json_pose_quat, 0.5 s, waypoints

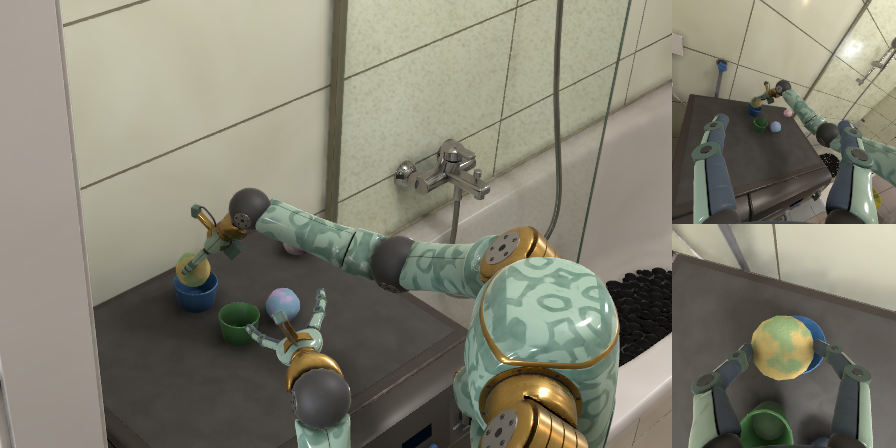R 547 -430 102, 57 -19 -80, -31 -95 0, 45, tips 0 -29 96, 0 26 97. L 337 -31 339, 37 -93 -7, -85 -37 39, 83, tips 0 50 96, 0 -49 97. Camera 185 1048 1223, 7 -82 -57, -99 -11 4
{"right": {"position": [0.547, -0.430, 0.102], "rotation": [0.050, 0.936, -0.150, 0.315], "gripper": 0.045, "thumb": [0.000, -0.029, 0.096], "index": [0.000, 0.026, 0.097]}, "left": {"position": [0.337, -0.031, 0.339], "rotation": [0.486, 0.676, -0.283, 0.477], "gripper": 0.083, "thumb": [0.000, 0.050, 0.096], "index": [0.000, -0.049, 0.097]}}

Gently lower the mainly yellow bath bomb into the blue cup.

{"right": {"position": [0.547, -0.448, 0.062], "gripper": 0.030, "thumb": [0.000, -0.006, 0.090], "index": [0.000, -0.006, 0.084]}, "left": {"rotation": [0.486, 0.675, -0.282, 0.478]}}
